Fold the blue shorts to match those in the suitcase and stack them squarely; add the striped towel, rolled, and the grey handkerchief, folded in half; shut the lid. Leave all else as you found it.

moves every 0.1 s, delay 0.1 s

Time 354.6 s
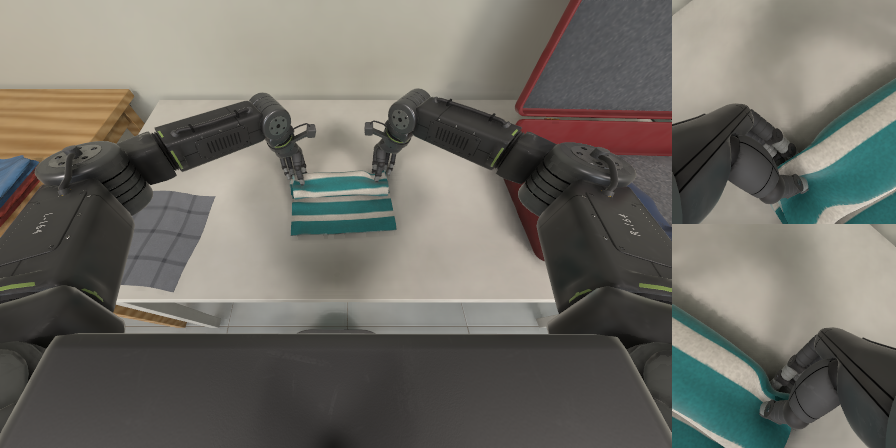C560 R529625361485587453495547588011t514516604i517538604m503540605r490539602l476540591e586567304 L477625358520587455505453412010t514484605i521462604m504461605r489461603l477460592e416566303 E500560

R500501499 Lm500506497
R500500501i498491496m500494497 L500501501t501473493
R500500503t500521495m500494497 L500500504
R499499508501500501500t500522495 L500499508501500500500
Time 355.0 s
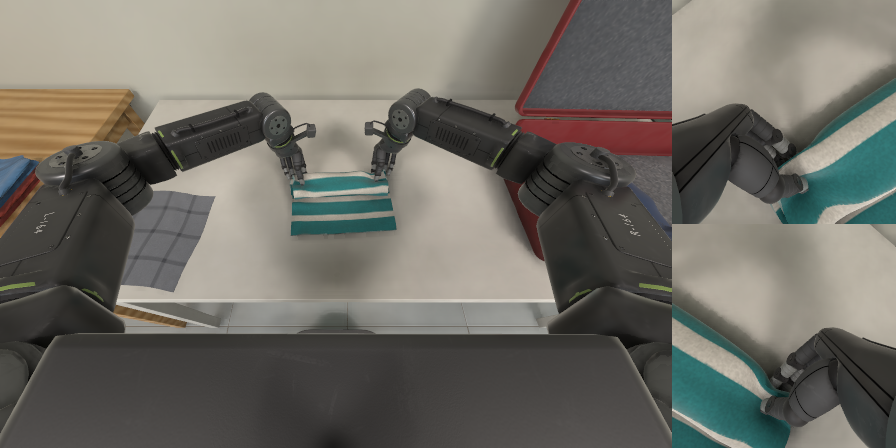C560 R529625361485587453495547588008t515518605i519538604m504539606r490539602l476540591e586567304 L477625358520587455505453412010t514484605i521462604m503462605r489461602l477460592e416566303 E500560

R499497512502500501500t500523494 L500497512502500500500
R499496516 L500496516503500500500
R498495517503499500500 L500495518503500500500
R498494518504499500500 L500494519504500500500
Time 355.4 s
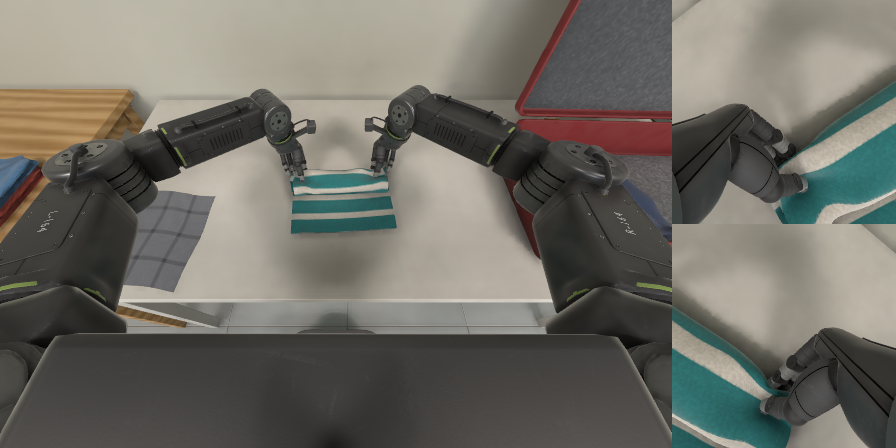C560 R528625364485588454495546589008t515518605i520536604m505539606r490539602l476540591e584567305 L477625361520588456505454411009t514484605i521462604m502462605r489461602l477460592e418566304 E500560

R499494519505500500500 L499493520505500501500
R499493520506500500500 L499492520507500501500
R499492520507500500500 L499492520507500501500
R499491517509500501500 L499492517508500500500
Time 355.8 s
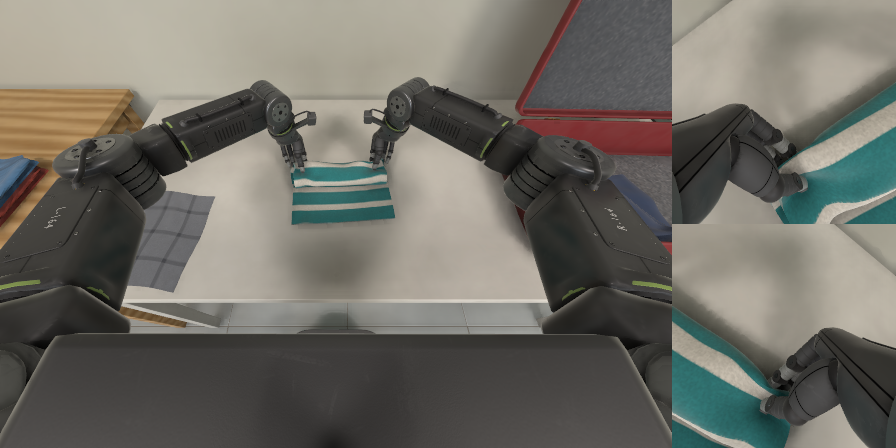C560 R528623370485589458494542591007t515518605i520536604m505539606r489539602l476540591e580566306 L477623368519590460505458409009t514483605i521462604m502462605r489461602l477460592e421565306 E500560

R499491512510500501500 L499491512510500500500
R500490505512500501500i496493497 L500490505513500501500e491494498
R500488499516500501500e521495493 L500488498516500501500
R500487493518500501500 L500487493518500501500
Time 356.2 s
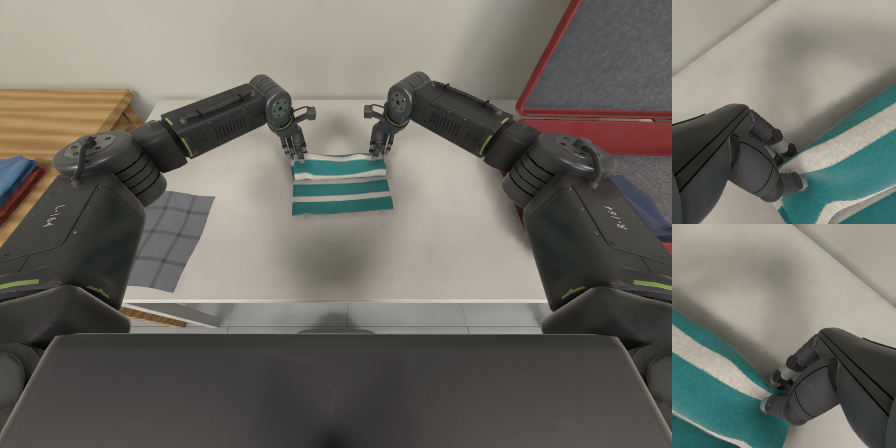C560 R528621375484593467494533594007t515518605i520536603m505539606r489539602l476540591e581565306 L477621373519593469505468406009t514483605i521462604m502462606r489461602l477460592e421564305 E500560

R500487489520500501500 L500487489519500501500
R501487486520500501500 L501488486520500500500
R501489484520500502500 L502489484520500500500
R501491481519500502500 L502491482520500500500
